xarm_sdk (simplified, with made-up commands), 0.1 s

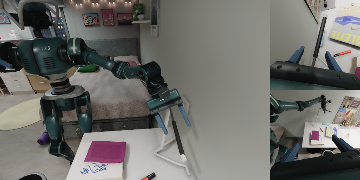R 327 -49 525, 17 85 -50, 94 0 33, 110. L 605 639 335, 48 34 -81, -15 -87 -46, 70. Camera 916 472 655, -88 9 -46, 12 99 -4
right.set_servo_cartesian([327.4, -49.0, 525.2, 146.6, -53.5, 118.1])
right.set_gripper_position(850)
left.set_servo_cartesian([604.5, 639.4, 335.4, -150.4, -21.3, -21.7])
left.set_gripper_position(541)

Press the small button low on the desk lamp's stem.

right.set_servo_cartesian([327.2, -49.0, 525.2, 146.5, -53.5, 118.0])
left.set_servo_cartesian([554.0, 645.8, 342.6, -154.2, -27.2, -17.0])
left.set_gripper_position(566)
